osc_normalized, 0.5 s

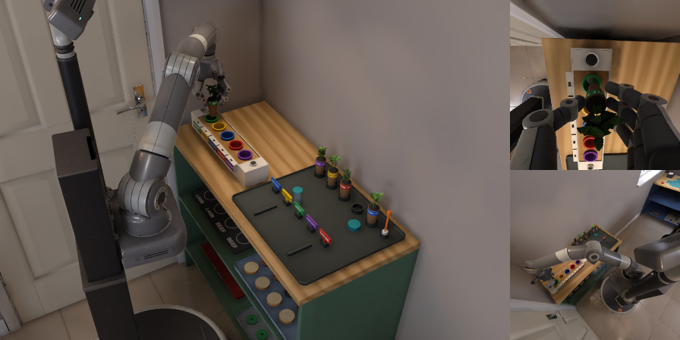R 442 589 171, 4 1 -100, 99 14 4, 34, tips 0 -28 175, 30 25 177, 0 29 178, -30 25 178. Base. Camera -47 -1231 1309, 27 73 -62, 94 -35 0

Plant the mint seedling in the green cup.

[-0.009, 0.024, -0.018, 0.000, 0.000, 0.000, 0.75, 0.000, 0.000, 0.000, 0.000, 0.000, 0.000, 0.000, 0.000, 0.000, 0.000, 0.000, 0.000, 0.000, 0.000, 0.000]
